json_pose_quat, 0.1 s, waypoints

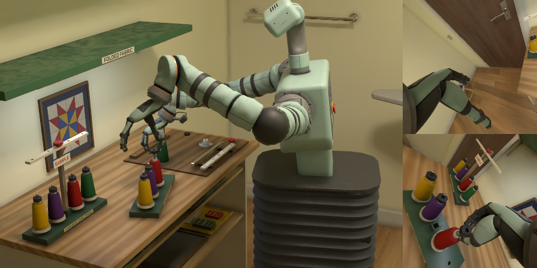R 538 12 165, 1 0 -100, 90 44 1, 18, tips 13 22 105, 18 53 105, 3 53 106. L 409 522 394, 0 0 -100, -71 -71 0, 81, tips 13 10 103, 18 -89 104, 3 -90 105. Base. Camera -64 1917 948, 21 -92 -34, -98 -21 -3
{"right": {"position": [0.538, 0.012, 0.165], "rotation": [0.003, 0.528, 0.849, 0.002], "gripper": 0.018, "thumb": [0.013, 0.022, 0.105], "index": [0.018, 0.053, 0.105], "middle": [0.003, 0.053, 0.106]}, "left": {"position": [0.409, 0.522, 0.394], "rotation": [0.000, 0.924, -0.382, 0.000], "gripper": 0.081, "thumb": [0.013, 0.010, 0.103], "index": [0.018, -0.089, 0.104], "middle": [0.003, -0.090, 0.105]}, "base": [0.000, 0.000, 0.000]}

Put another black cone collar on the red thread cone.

{"right": {"position": [0.537, 0.012, 0.162], "gripper": 0.003, "thumb": [0.013, 0.031, 0.103], "index": [0.017, 0.049, 0.104], "middle": [0.003, 0.049, 0.104]}, "left": {"position": [0.409, 0.523, 0.394], "rotation": [0.002, 0.924, -0.383, -0.002]}}
